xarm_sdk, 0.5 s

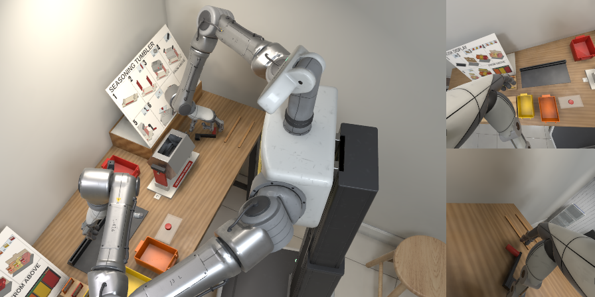R 405 -457 50, 1 0 -100, -98 -21 -1, 104, tips 9 -10 133, 25 111 135, 7 112 135, -11 44 71. L 509 174 337, -51 -11 -85, -83 -21 52, 104, tips 6 35 118, 25 -136 118, 6 -136 118, -11 -137 114. Base. Camera 94 714 1499, 12 -59 -80, -98 -19 0
right.set_servo_cartesian([405.0, -456.9, 50.4, -179.5, 0.0, -77.6])
right.set_gripper_position(850)
right.move_thumb(8.7, -10.4, 132.9)
right.move_index(25.4, 111.4, 135.2)
right.move_middle(7.1, 112.4, 135.3)
right.move_ring(-10.6, 43.9, 70.7)
left.set_servo_cartesian([509.0, 174.1, 337.4, 148.3, 0.9, -76.4])
left.set_gripper_position(850)
left.move_thumb(6.1, 34.9, 117.6)
left.move_index(24.7, -136.2, 117.9)
left.move_middle(6.1, -136.4, 118.0)
left.move_ring(-11.1, -137.1, 114.0)
base.move(0.0, 0.0, 0.0)

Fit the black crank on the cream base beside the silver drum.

right.set_servo_cartesian([407.0, -454.9, 20.9, -179.5, 0.0, -77.1])
right.move_thumb(8.3, -10.5, 133.2)
right.move_index(25.5, 112.7, 134.8)
right.move_middle(7.1, 112.5, 135.4)
right.move_ring(-10.6, 43.7, 70.1)
left.move_thumb(6.2, 35.4, 117.3)
left.move_index(24.8, -135.9, 117.1)
left.move_middle(6.0, -136.3, 118.0)
